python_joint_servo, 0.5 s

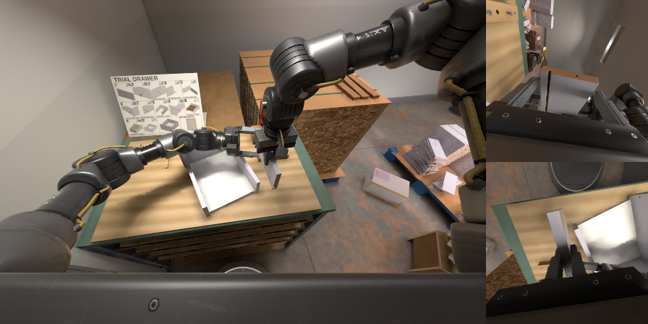R joints 116 12 -110 114 -67 17 -3, 454 -88 1101, 1 0 -100, -23 97 0, 15. L joints 61 24 -78 82 -16 38 -33, 544 -58 1083, -12 -99 1, 0 1 100, 109. Torso joints 825. Base. Head 0 52. Camera 125 0 1514, 61 0 -79, 0 -100 0
right.servo_j([2.016, 0.214, -1.927, 1.986, -1.162, 0.291, -0.051])
right.gripper.move(0.015)
left.servo_j([1.060, 0.427, -1.369, 1.434, -0.287, 0.665, -0.585])
left.gripper.move(0.109)
torso.move(0.825)
base.move(0.000, 0.000, 0.000)
head.move(0.000, 0.909)

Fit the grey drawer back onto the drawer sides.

right.servo_j([2.017, 0.212, -1.926, 1.987, -1.162, 0.291, -0.049])
right.gripper.move(0.000)
left.servo_j([1.067, 0.471, -1.370, 1.442, -0.299, 0.700, -0.587])
left.gripper.move(0.070)
